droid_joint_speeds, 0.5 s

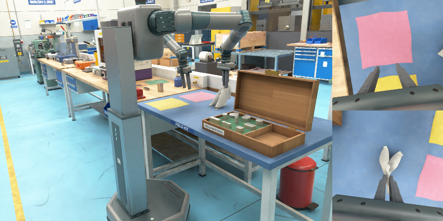R joints 90 22 -120 91 90 -60 69, 616 -112 139, -1 0 -100, -1 100 0, 10. L joints 85 39 -124 118 -123 60 -88, 510 202 98, 15 0 -99, 0 -100 0, 55. Torso joints 919. Base. Camera -724 -1501 566, 50 82 -30, 85 -53 -5

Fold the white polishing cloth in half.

[-0.17, -0.09, 0.03, -0.35, 0.02, 0.04, -0.22, 0.96, 0.00, 0.00, 0.00, 0.00, 0.00, 0.00, 0.00, 0.57, 0.000, 0.000, 0.000, 0.000]
